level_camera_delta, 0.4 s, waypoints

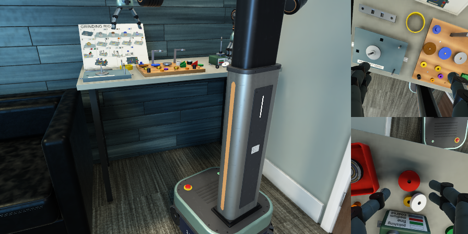R 368 202 1417, 0 100 -1, -84 0 -54, 65, tips 0 -41 146, 12 41 147, -12 41 146. L -263 19 1300, 0 100 0, 85 0 53, 126, tips 0 75 145, 12 -74 147, -12 -74 147. Base. Camera 1124, 0 39 92, 100 1 0

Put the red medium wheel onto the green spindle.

R500556502500500500501t500500500i500501500m500500500 L500500500500500500500 B500500500
